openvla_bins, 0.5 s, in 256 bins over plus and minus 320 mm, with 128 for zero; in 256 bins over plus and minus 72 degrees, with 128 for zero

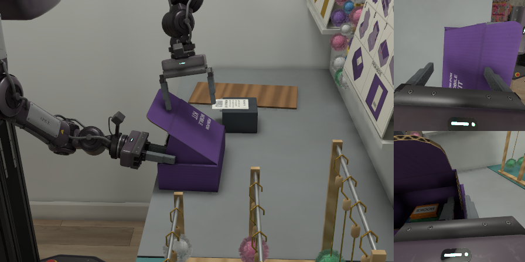R -65 64 1389, 98 19 -6, -14 48 -86, 22. L -17 -75 1429, 15 97 18, -98 12 19, 110. Base. Camera 767, -2 -90 -44

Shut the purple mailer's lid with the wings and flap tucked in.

128 128 128 128 128 128 52 128 128 128 128 128 128 255 128 128 128
